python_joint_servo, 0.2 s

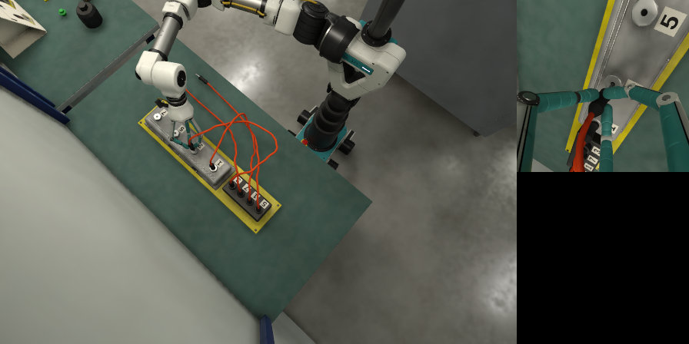R joints 114 73 -107 96 -77 70 35, 584 -330 126, 31 26 -92, -93 28 -23, 11, tips 0 -12 197, 9 2 198, -9 11 198. Torso joints 305. Camera 716 91 1141, -19 -15 -97, -61 79 0
arm.servo_j([1.996, 1.281, -1.865, 1.679, -1.344, 1.214, 0.613])
arm.gripper.move(0.011)
arm.move_thumb(0.000, -0.012, 0.197)
arm.move_index(0.009, 0.002, 0.198)
arm.move_middle(-0.009, 0.011, 0.198)
torso.move(0.305)

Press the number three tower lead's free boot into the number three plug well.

arm.servo_j([1.982, 1.283, -1.869, 1.683, -1.350, 1.197, 0.613])
arm.gripper.move(0.000)
arm.move_thumb(0.000, 0.000, 0.193)
arm.move_index(-0.008, -0.005, 0.190)
arm.move_middle(0.007, -0.004, 0.190)
